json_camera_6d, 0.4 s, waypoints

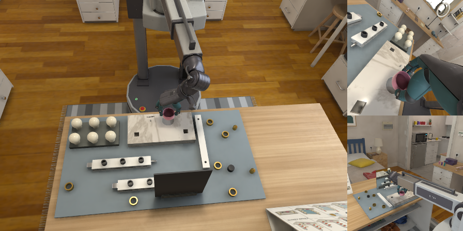R -24 -13 1059, -3 56 83, -100 -7 1, 48, tips 15 13 122, 24 77 123, 6 77 123, -8 29 67, -17 31 59. Base. Camera 973, 5 -56 -83
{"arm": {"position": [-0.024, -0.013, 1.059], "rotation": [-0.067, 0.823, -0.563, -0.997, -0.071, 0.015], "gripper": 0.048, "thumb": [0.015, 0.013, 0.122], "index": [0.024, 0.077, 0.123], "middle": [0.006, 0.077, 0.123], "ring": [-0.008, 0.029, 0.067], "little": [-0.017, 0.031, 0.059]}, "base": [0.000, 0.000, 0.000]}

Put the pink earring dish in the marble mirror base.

{"arm": {"position": [-0.026, -0.004, 1.074], "rotation": [-0.069, 0.828, -0.556, -0.997, -0.074, 0.014], "gripper": 0.034, "thumb": [0.015, 0.015, 0.122], "index": [0.023, 0.074, 0.123], "middle": [0.006, 0.074, 0.123], "ring": [-0.009, 0.030, 0.072], "little": [-0.017, 0.031, 0.065]}, "base": [0.000, 0.000, 0.000]}
